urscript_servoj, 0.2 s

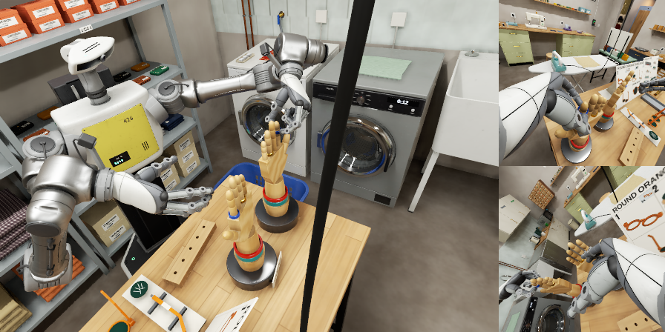R joints 65 31 -5 90 -108 82 -96, 658 -14 324, -10 95 -28, 95 0 -32, 104, tips 9 -10 133, 25 112 135, 7 113 135, -11 113 131. L joints 69 69 -30 79 -76 72 -141, 668 245 305, -6 -70 -72, -100 5 4, 8, tips 17 -33 123, 18 -69 124, 7 -47 73, -11 -45 64. Torso joints 608. Base. Camera 1120 -190 728, -62 45 -65, 67 74 -12
servoj([1.1350, 0.5402, -0.0923, 1.5649, -1.8793, 1.4262, -1.6702]) # right
rq_move(0) # right
set_thumb([0.009, -0.010, 0.133]) # right
set_index([0.025, 0.112, 0.135]) # right
set_middle([0.007, 0.113, 0.135]) # right
set_ring([-0.011, 0.113, 0.131]) # right
servoj([1.1983, 1.2087, -0.5225, 1.3800, -1.3203, 1.2638, -2.4641]) # left
rq_move(234) # left
set_thumb([0.017, -0.033, 0.123]) # left
set_index([0.018, -0.069, 0.124]) # left
set_middle([0.007, -0.047, 0.073]) # left
set_ring([-0.011, -0.045, 0.064]) # left
set_torso([0.608])
set_base([0.000, 0.000, 0.0000])

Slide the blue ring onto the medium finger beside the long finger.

servoj([1.1534, 1.2127, -0.5165, 1.4078, -1.3231, 1.2336, -2.4699]) # left
rq_move(255) # left
set_thumb([0.018, -0.036, 0.122]) # left
set_index([0.018, -0.066, 0.123]) # left
